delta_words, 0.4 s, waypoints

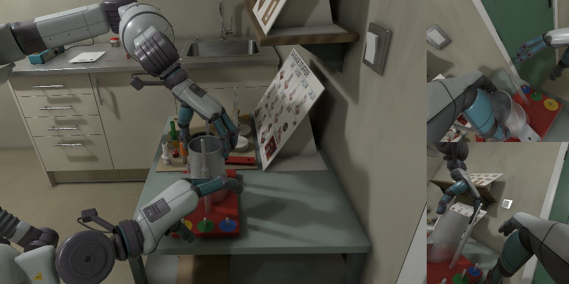R -34 446 481, 55 67 49, 64 -72 26, 119, tips 21 -14 152, 30 130 154, 6 130 154. L -41 406 673, 1 100 -2, -92 2 38, 86, tips 21 -5 153, 29 -113 155, 6 -110 155. Base. Camera 1419, -3 51 86, 100 6 0

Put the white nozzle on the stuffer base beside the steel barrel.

R right 0t500500500i500500500m500500500 L right 1 up 46 away 1 open 24t500512500i500490500m500487500 B500500500
